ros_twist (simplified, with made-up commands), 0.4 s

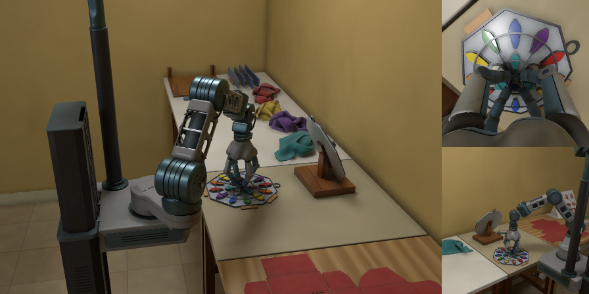R 390 200 44, 0 0 -100, 25 -97 0, 32, tips 0 -25 157, 27 0 157, 0 26 158, -25 0 157. Base. Camera 20 -1304 884, 17 89 -42, 98 -19 0

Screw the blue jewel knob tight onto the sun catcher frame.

twist: {linear: {x: 0.001, y: 0.000, z: 0.000}, angular: {x: 0.00, y: 0.00, z: 2.17}}
gripper: {position: 0.033}
thumb: {thumb_x: 0.000, thumb_y: -0.004, thumb_z: 0.000}
index: {index_x: 0.000, index_y: 0.000, index_z: 0.000}
middle: {middle_x: 0.000, middle_y: 0.000, middle_z: 0.000}
ring: {ring_x: -0.005, ring_y: 0.000, ring_z: 0.001}
cmd_vel: {linear: {x: 0.000, y: 0.000}, angular: {z: 0.000}}
